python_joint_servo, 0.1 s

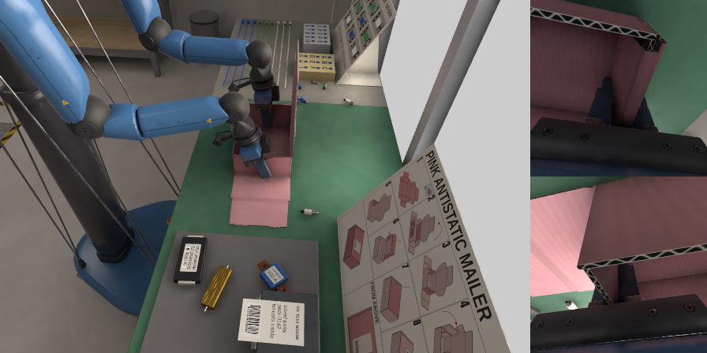R joints -15 4 90 -5 -74 14, 523 -114 19, 35 1 -94, -3 100 0, 7. L joints -14 10 86 -1 -88 15, 512 111 24, 13 -1 -99, -2 100 -1, 20. Torso joints 816. Base. Camera 569 -814 731, -5 69 -72, 100 8 1
right.servo_j([-0.264, 0.069, 1.574, -0.084, -1.299, 0.246])
right.gripper.move(0.007)
left.servo_j([-0.245, 0.171, 1.501, -0.021, -1.544, 0.265])
left.gripper.move(0.020)
torso.move(0.816)
base.move(0.000, 0.000, 0.000)

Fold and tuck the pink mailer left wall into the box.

right.servo_j([-0.262, 0.073, 1.528, -0.086, -1.260, 0.247])
right.gripper.move(0.004)
left.servo_j([-0.242, 0.180, 1.485, -0.029, -1.542, 0.260])
left.gripper.move(0.011)
torso.move(0.815)
